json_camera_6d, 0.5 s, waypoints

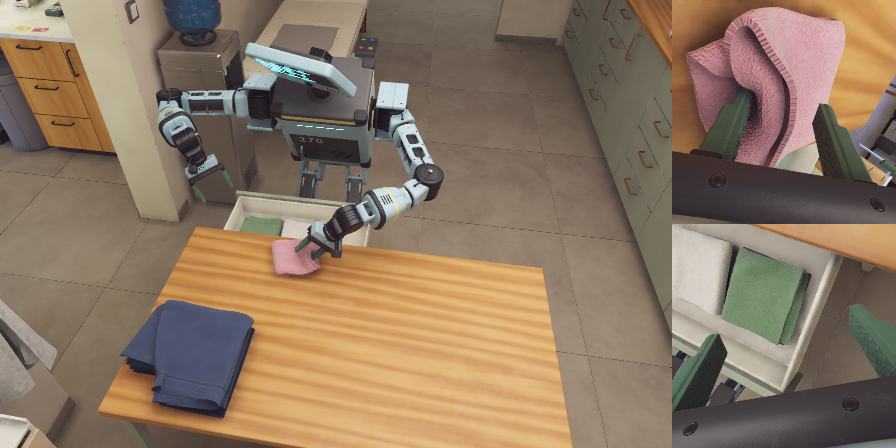R -420 -114 1742, 38 78 49, -88 47 -6, 98. L -101 94 1612, -68 52 51, -73 -50 -46, 50. Base. Camera 2033, 0 -72 -69
{"right": {"position": [-0.420, -0.114, 1.742], "rotation": [0.274, 0.407, -0.871, -0.882, 0.467, -0.059], "gripper": 0.098}, "left": {"position": [-0.101, 0.094, 1.612], "rotation": [-0.015, 0.692, -0.722, -0.733, -0.499, -0.463], "gripper": 0.050}, "base": [0.000, 0.000, 0.000]}

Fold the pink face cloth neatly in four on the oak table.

{"right": {"position": [-0.420, -0.114, 1.741], "rotation": [0.274, 0.407, -0.871, -0.882, 0.468, -0.059], "gripper": 0.098}, "left": {"position": [-0.103, 0.096, 1.613], "rotation": [-0.010, 0.688, -0.726, -0.841, -0.398, -0.366], "gripper": 0.044}, "base": [0.000, 0.000, 0.000]}
